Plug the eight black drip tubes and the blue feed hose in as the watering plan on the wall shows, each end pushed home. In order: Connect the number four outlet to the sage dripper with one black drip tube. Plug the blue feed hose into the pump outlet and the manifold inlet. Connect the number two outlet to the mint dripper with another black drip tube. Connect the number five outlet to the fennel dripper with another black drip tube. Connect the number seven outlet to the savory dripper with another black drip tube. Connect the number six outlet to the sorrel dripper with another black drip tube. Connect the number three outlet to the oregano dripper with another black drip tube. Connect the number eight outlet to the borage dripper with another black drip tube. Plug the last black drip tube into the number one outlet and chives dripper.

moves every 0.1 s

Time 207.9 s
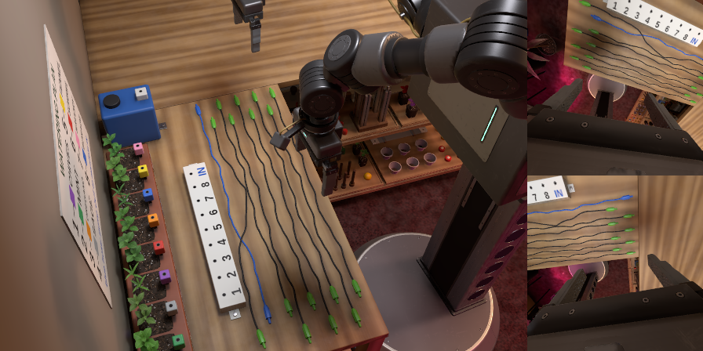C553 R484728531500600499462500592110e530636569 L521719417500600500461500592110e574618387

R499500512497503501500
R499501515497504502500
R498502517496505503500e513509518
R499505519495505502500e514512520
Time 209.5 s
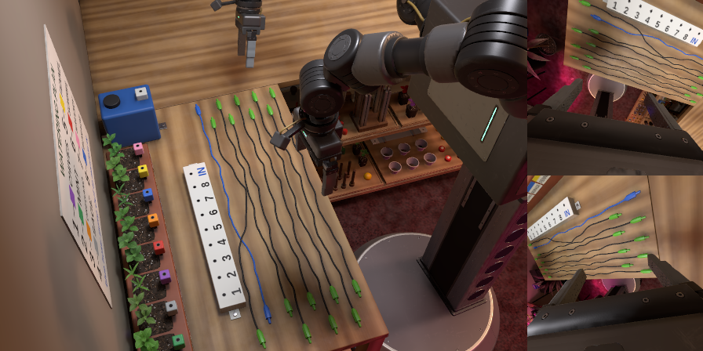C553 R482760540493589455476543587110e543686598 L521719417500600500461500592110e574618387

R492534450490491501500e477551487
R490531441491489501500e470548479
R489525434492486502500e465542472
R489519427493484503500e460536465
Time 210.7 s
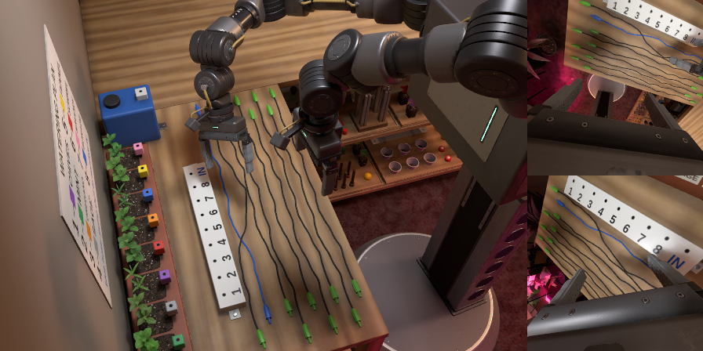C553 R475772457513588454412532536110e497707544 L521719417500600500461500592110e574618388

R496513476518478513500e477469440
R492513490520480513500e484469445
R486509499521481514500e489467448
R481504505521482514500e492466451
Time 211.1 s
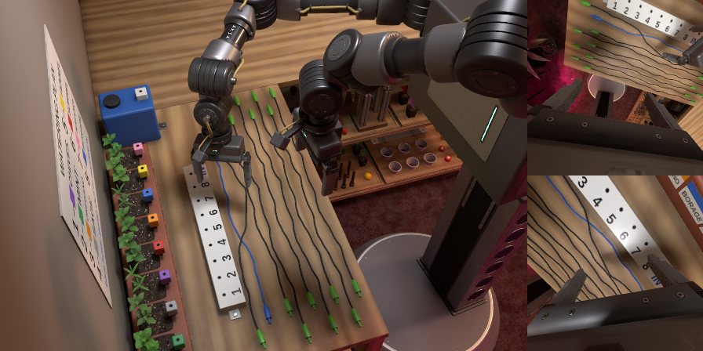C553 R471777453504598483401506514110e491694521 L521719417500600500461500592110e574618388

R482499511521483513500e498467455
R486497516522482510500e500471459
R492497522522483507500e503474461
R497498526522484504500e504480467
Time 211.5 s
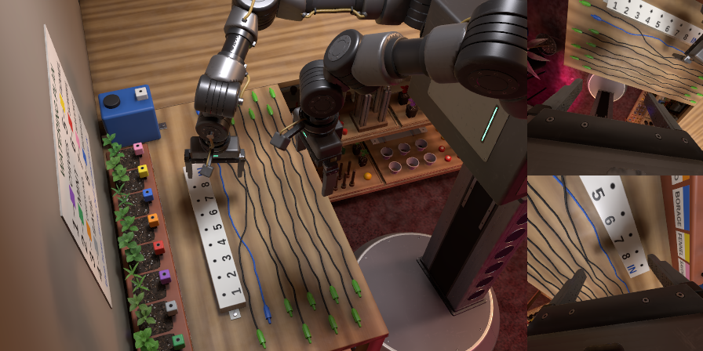C553 R465776458492599508401493491110e491682504 L521719417500600500461500592110e574618387

R498494529522485503500e505482471
R497491529520487502500e506482472
R496489528519489502500e507483474
R494486526517491502500e506487478
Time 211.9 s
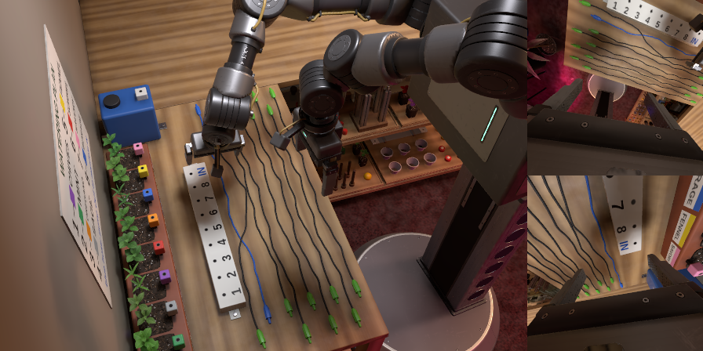C553 R463773470483593534405494470110e494675493 L521719417500600500461500592110e574618388

R494485523516492502500e506489481
R493486521514494501500e506490483
R494486518512495501500e506490485
R494487514509496501500e505492488
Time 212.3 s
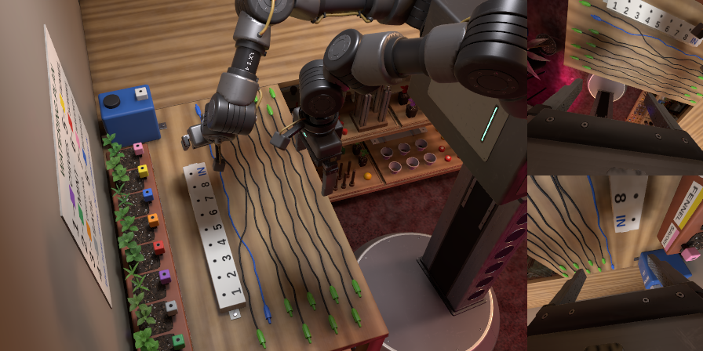C553 R460766480476583551409499459110e497670486 L521719417500600500461500592110e574618387

R496489511507497501500
R497491508505499501500
R498495505504499501500
hold
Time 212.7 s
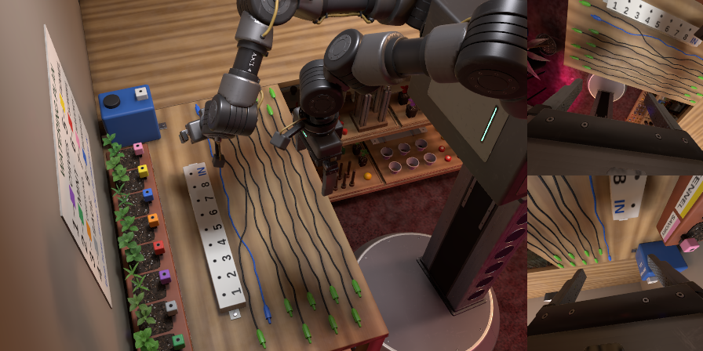C553 R459763482474579556410500457110e498669484 L521719417500600500461500592110e574618387

hold
hold
B501500496
B503500483
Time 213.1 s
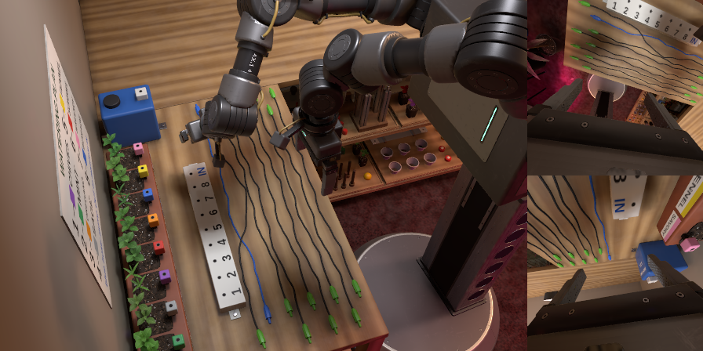C553 R459763483474579556409500458110e498669484 L521719418500600500462500592110e574618388

B506500464
R500501503 L499500502 B508500449
B509499442
L499500503 B509500446
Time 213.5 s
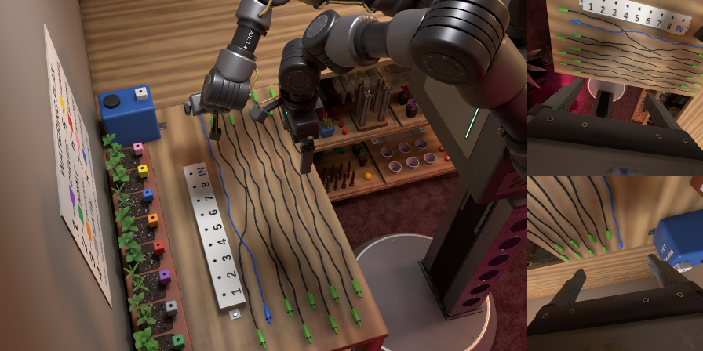C553 R461764508483579559404500472110e499669500 L512719433500600500476500597110e562618394

B507500460
R501498497 B504500477
hold
R501498496 L502499496
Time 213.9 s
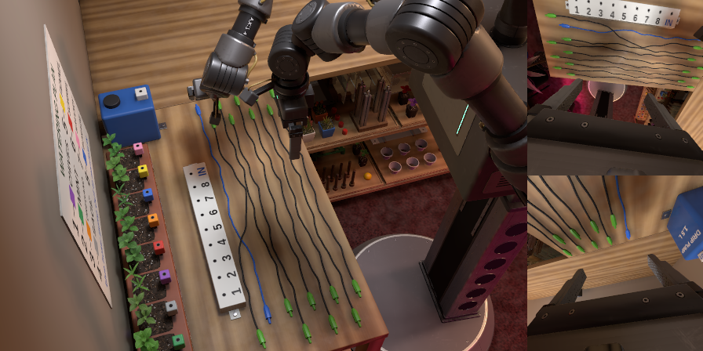C553 R462763517486579560403500477110e501669510 L509719440500600500482500598110e554618399

hold
hold
hold
R499503500500500500460 L496505488500482500460
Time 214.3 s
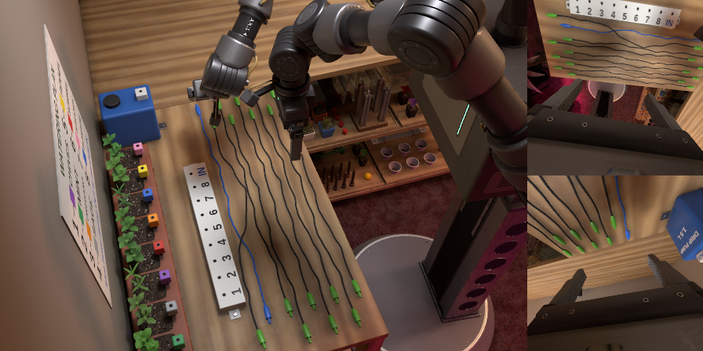C553 R462763516486579560403500477110e501669509 L510719439500600500481500598110e555618399

R499506499500500500460 L492510473500464500460
R499507498500500500460 L490514466500456500460e483515467
R498508498500500500460 L490515466500455500460e482517465
R498508499500500500460 L491516469500455500460
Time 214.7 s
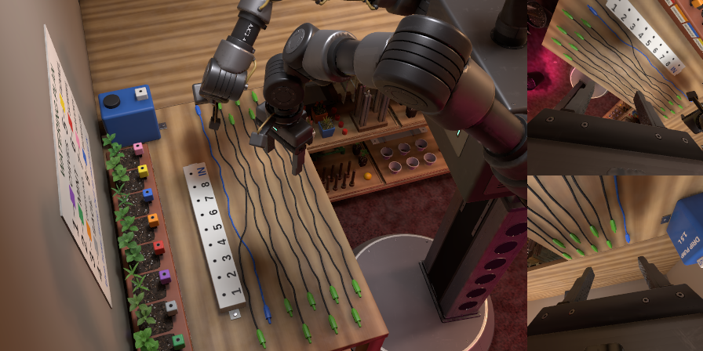C553 R462766515486579560403500477071e500671508 L506724425500600500426500567069e549624387

R499507501500500500460 L491516471500455500460
R499507501500500500460 L492516472500455500460e485522469
R499507500500500500469 L492517471499455500472e486524469
R498508498 L492518471499456500500e489522474
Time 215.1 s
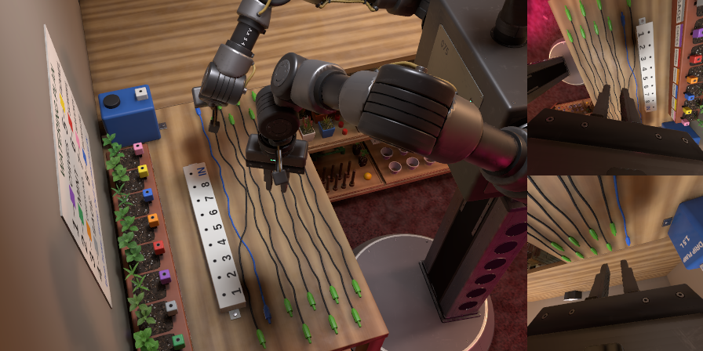C553 R461769516486579560403500477021e500674507 L503730415500600500401500517019e544632374

R498508499 L492519472500455500500e492519476
R499508500 L492519475502455501500
R500508500 L492520476504455502500
R500507499 L492520477505455503500
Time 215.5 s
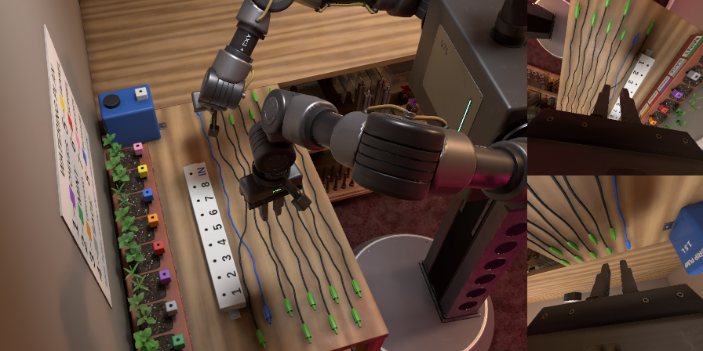C553 R461773516486579560403500477019e500677506 L500740403498600503415500448019e541641362

R499507499 L492521477505455504500
R499508499 L491521478505455506500
R499508500 L491521479504455507500e502519475
R499507500 L492521479503456507500e501517482
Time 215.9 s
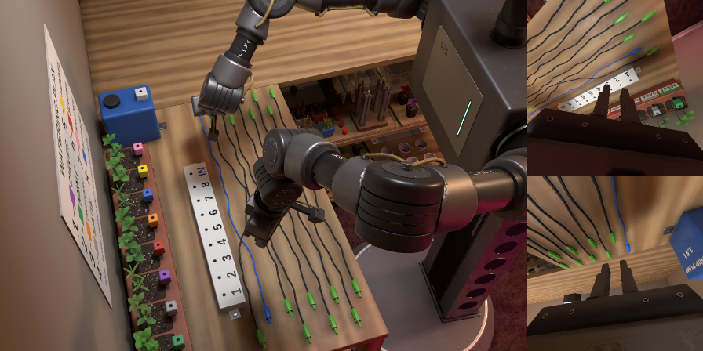C553 R460776515486579560403500477019e499680506 L496748394487599505463500407019e542650350

R500507500 L492521479502456507500e498517488
R500508500 L493521480501456507500e495517494
R499508500 L493521480500455507500e492517501
R499509500 L494522480499455507500e490516507
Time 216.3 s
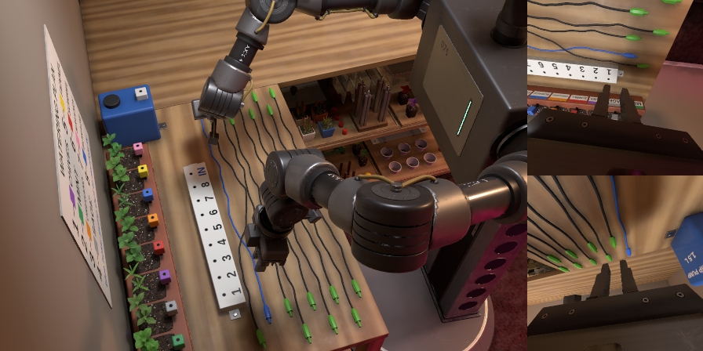C553 R460779515486579560403500477019e499682505 L494756386478597496517500401019e540657347

R499508500 L494521482498455507500e487516514
R500508500 L496522482496455507500e484517520
R500508501 L497522483495456506500e483518524
R500508500 L498522483494455505500
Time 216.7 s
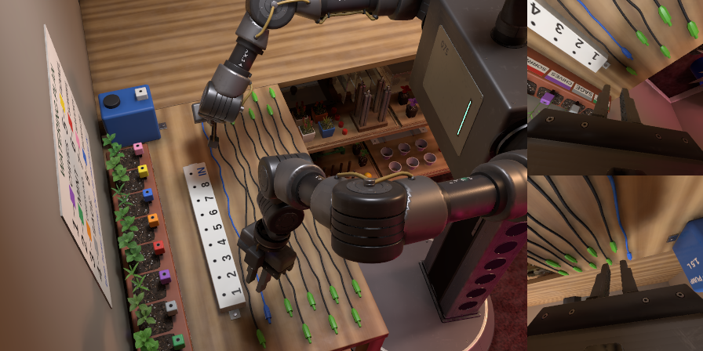C553 R460783515486579560403500477019e499685504 L492766378479594474577500436019e534664353

R499508500 L499521485494455504500
R499507500 L500521486493455503500e484523533
R500508500 L501521488493455503500e485525535
R500508500 L503521490492455501500e487525538
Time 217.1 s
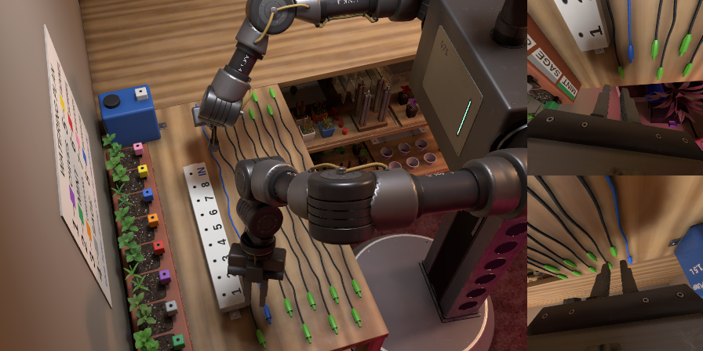C553 R460786515486579560403500477019e499688503 L492774372495591458599500488019e527674366

R500508500 L504521492492458500500e489529538
R500507499 L502525492490469499500e491538539
R500506499 L501528492490481498500e494543537
R500504500 L500525494493491498500
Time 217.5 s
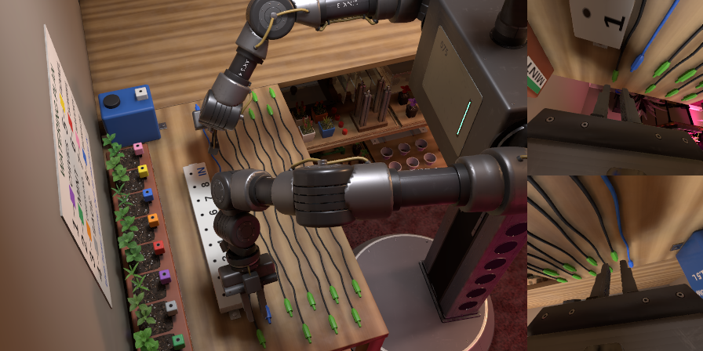C553 R459789515486579560403500477019e499691503 L494785369518585450594499533019e523689381

R500502500 L500516497
L501509499499500500500
hold
hold
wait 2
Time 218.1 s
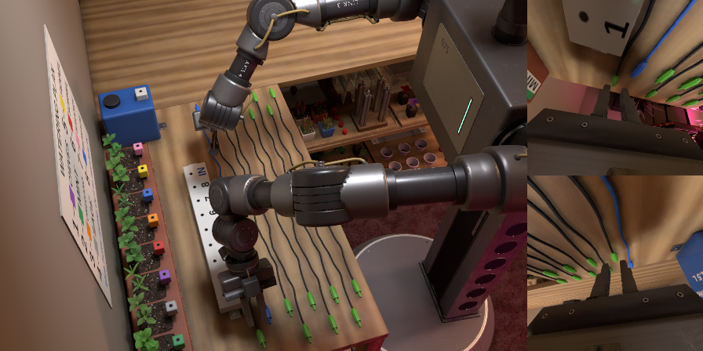C553 R459789515486579560403500477019e500691502 L493789368520583448593500536019e522694385

R500508507 L501508495
R499516514e500516514 L502517490
R498519517e500520517 L503520488
R497517515e500518512 L503518490
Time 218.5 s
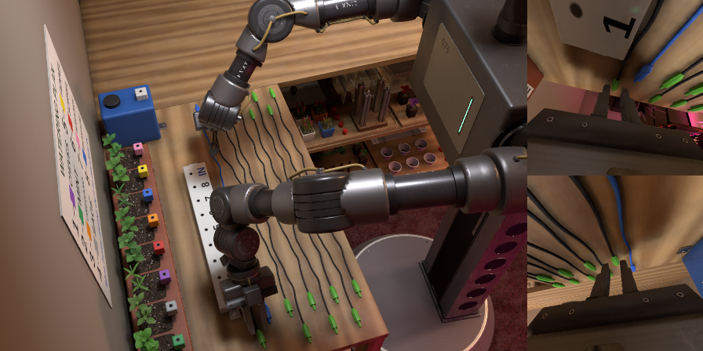C553 R459794519486579560403500477019e499696506 L494794365520583448593500536019e523698383

R498512509e501513508 L503512493
R499507505e501509506 L502507495
hold
hold
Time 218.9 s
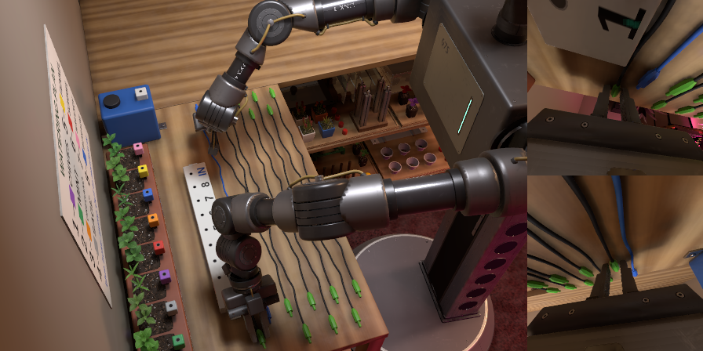C553 R458798522486579560403500477019e499701508 L495798363520583448593500536019e523701382

R500500500
L500500500
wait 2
R500500500500500500481 L500500500500501500481
R500500500
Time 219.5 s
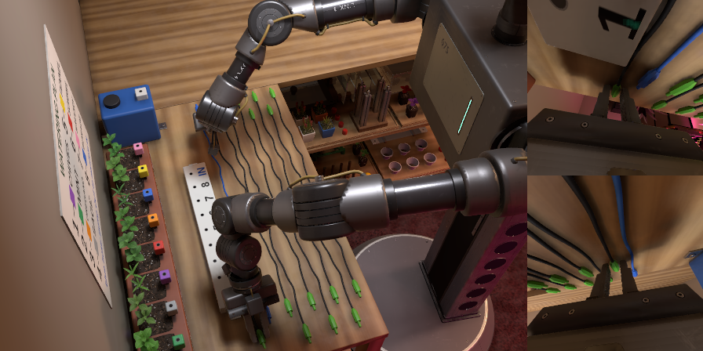C553 R458798522486579560403500477019e499701508 L495798363520583448593500536019e523701382

hold
hold
R500489496499500501500 L498488502500499501500
R499469491497501501500 L494469505502498502500
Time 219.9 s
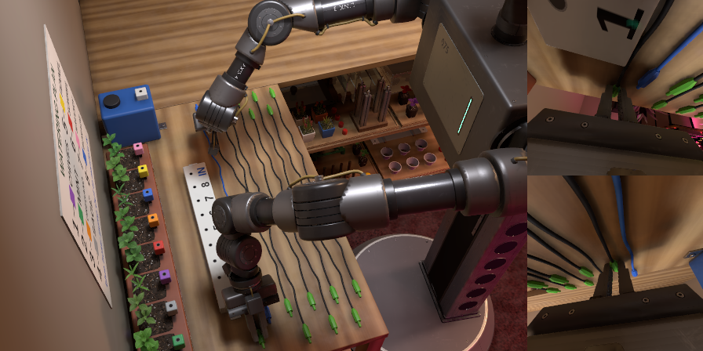C553 R458797522486579560403500477011e499699509 L495797363520583448594500535012e523699382

R498452486494503502500 L489453508504497505500
R498447482490505503500 L487448509507495507500
R497449479488506503500 L485449508509494509500
R495452476487507503500e503458516 L483449507510493510500e508451478
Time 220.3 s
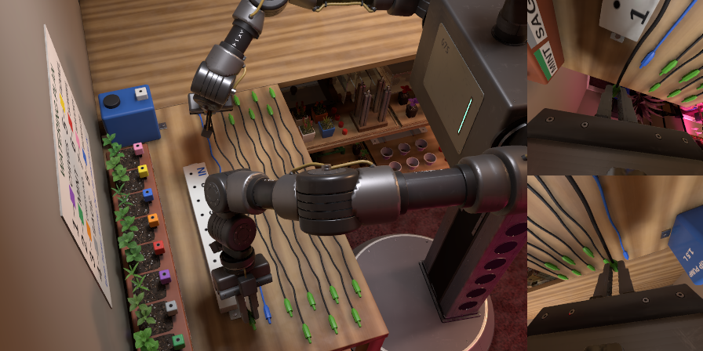C553 R457777515486585550402494483011e498682516 L489777367514589456591506541012e524682374

R494454474486507503500e506456509 L481451506510493511500e510451481
R493454471485507504500e507459508 L479451505511493511500e512457480
R494456468484507504500e507467509 L479453505512493511500e514466477
R493458463484508505500 L477454503512492512500
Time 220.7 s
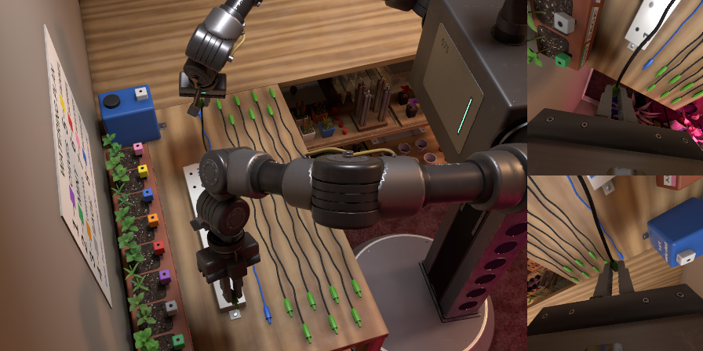C553 R455760504486593535401488494011e501665520 L482759368505595469585513550012e529664366

R493464461484508505500 L478460502512492512500
R492468459483508505500 L477463501512492513500
R494474458483507504500 L478468501512493512500
R496479457483507504500 L478471501511493512500
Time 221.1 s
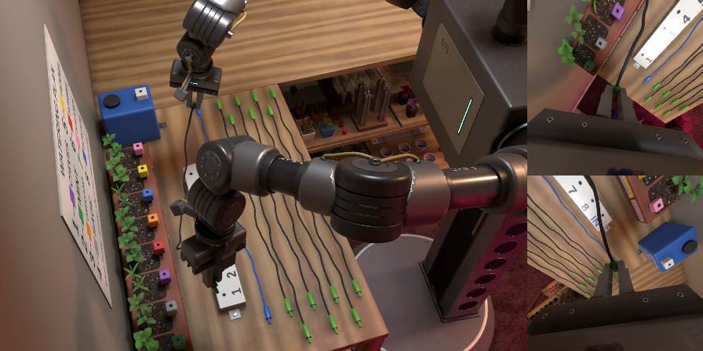C553 R453746488483597515402482509011e503659522 L473743369490598484576518562012e535657356

R497484455483508505500 L479475501512492513500
R498489455483508505500 L480480500512492513500
R499494453483508505500e498505501 L481484499512492513500
R501499453483508505500e497508501 L482488498512492512500
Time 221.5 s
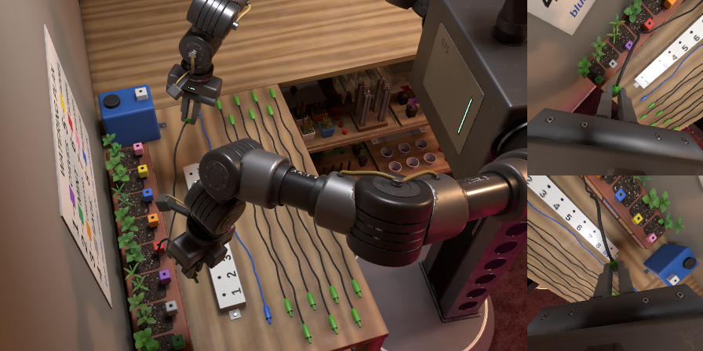C553 R452739467477597491406480526011e502660523 L463732369471596499564520574012e540656347

R503505453483507505500 L484492499512493512500
R504509454483507505500 L485495500512493512500
R505514456483507504500 L486499500511492513500
R506518457483508505500 L487504499511492513500
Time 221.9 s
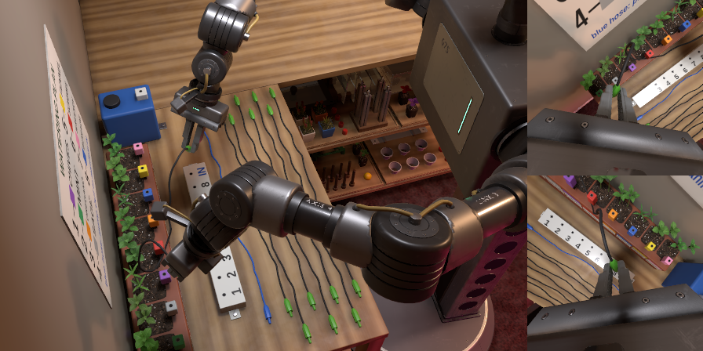C553 R454743448470591471410483540011e500668523 L457730368454588510551518584012e545661337

R508522459483508505500 L489508499512493513500
R509525461483508505500 L490511500512493512500
R509528464483507505500 L492515500512492512500
R510532466483507505500 L493518500512492513500
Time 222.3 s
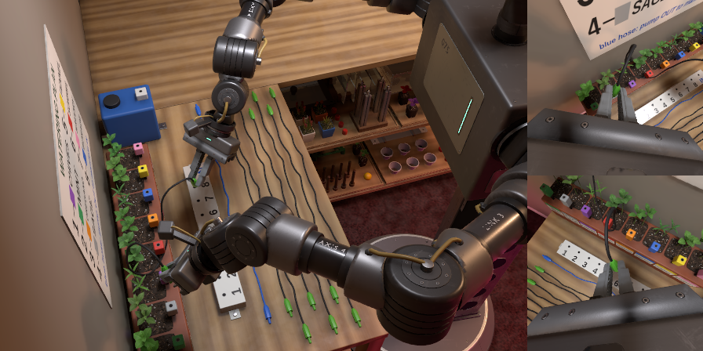C553 R458753432460580455417489554011e498682522 L452734368437576517539512591012e550671327

R509535470484507505500 L494521500512493513500
R510537473483508505500 L495525500512493513500
R509538479486507505500e505548500 L497528500511493511500
R508541485490505504500e506542497 L498534500508494508500
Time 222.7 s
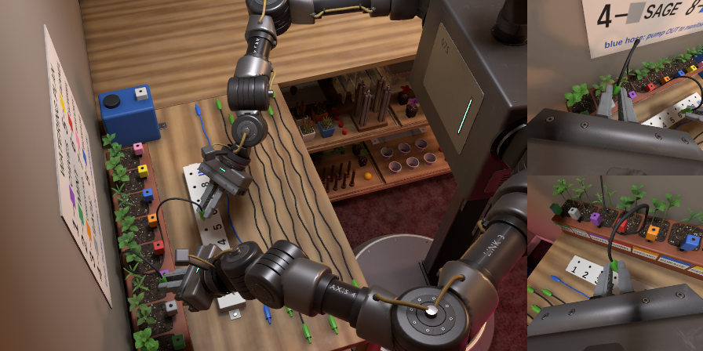C553 R462765421451567444423497563011e499703522 L450743368424562520529504596012e555686320

R506537490494502502500e506533495 L499532500505497505500
R505531495e505524495 L500528500502499503500
R503519499 L500518500
R502511500 L501511501
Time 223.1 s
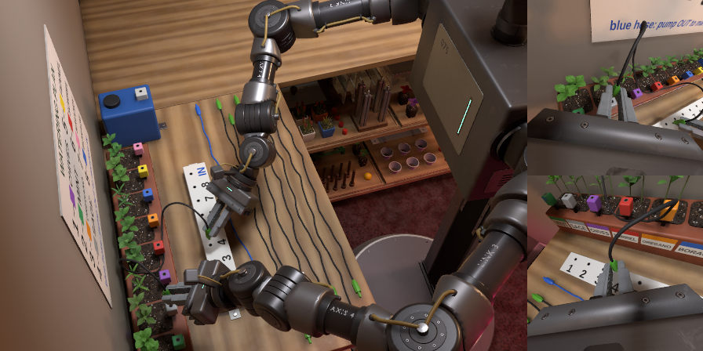C553 R464780418448562441425500566011e501713520 L450756367420556520524500597012e556696320

R501504500
hold
hold
hold
R499504501 L499505502
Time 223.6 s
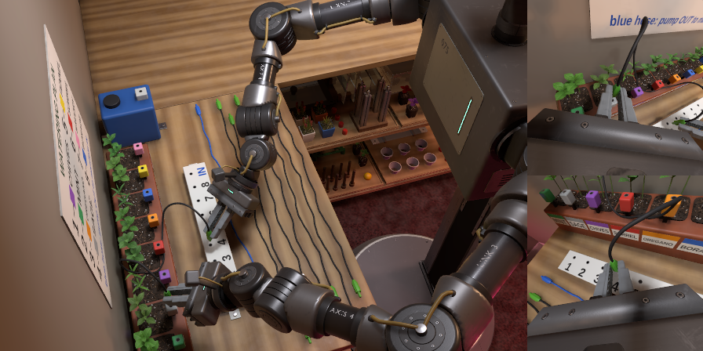C553 R465781418448562441425500566011e501714520 L450756368420556520524500597012e555696320

R499509502499500500500 L499509503501500500500
R499511502 L500511502e497503503
R500510501 L500510501501500500500e498502502
R500509500 L500508500e500504501
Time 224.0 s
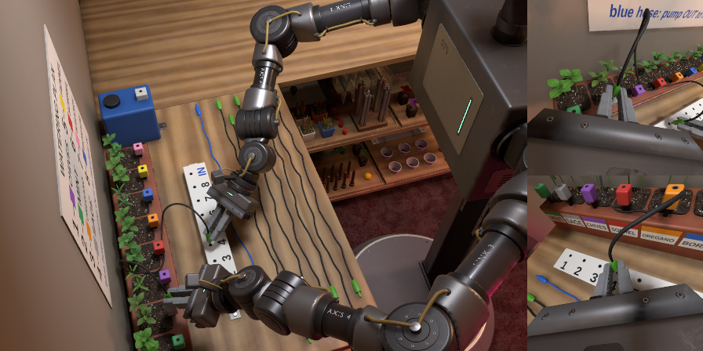C553 R464785418448561440425501566011e502716520 L450760368420556521525499597012e554698321

R501508500 L500508500
R500510500 L500510500
R500511500 L500513500
R500508499
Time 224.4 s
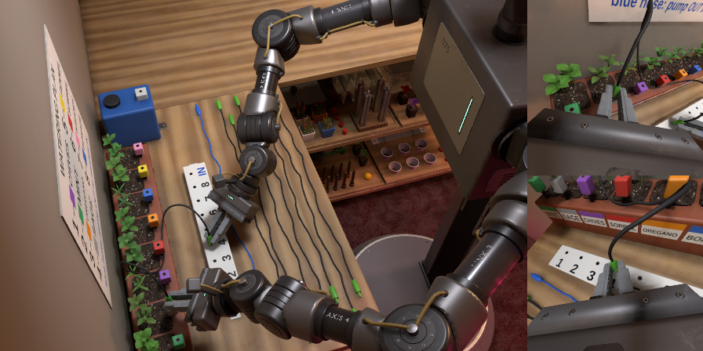C553 R464788418448561440425501566011e503719519 L450764368419555521524499597012e554701322

R500507499 L500507500
hold
R500506499501500499500
hold
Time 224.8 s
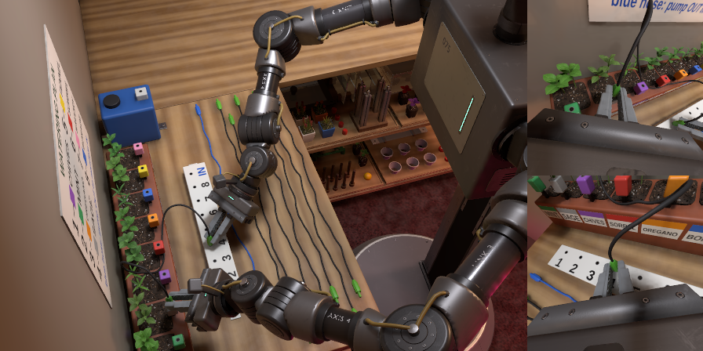C553 R464788418447560440425500566011e503719519 L450764368419554521524499597012e555701322

R500505499
R500509499 L499510500499500497500
R500515499502499498500 L499518500499500496500
R500521499503499497500 L499524500499500495500
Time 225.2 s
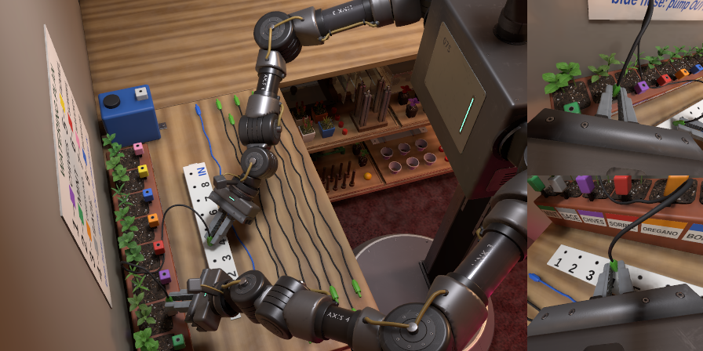C553 R464789418447560440425500566011e503720519 L450765368419555520524499597012e554702322

R499525499504500496500 L499528500499501494500
R499528499504499495500 L499531500
R499527499504499495500 L499530500
R500525499e500503492 L499528500499501493500
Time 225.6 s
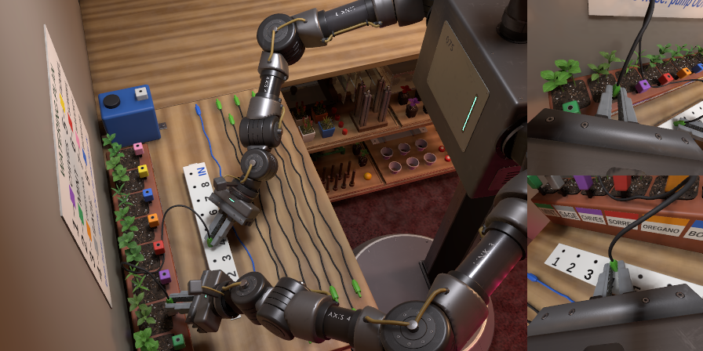C553 R464790418447560440425500567011e504722518 L450766368419555520524499597012e553703323

hold
R500518499 L499520500499501494500e495498504
R500505499502498497500 L500506500500501497500e499493499
R500499499501498498500 L500499500500501498500
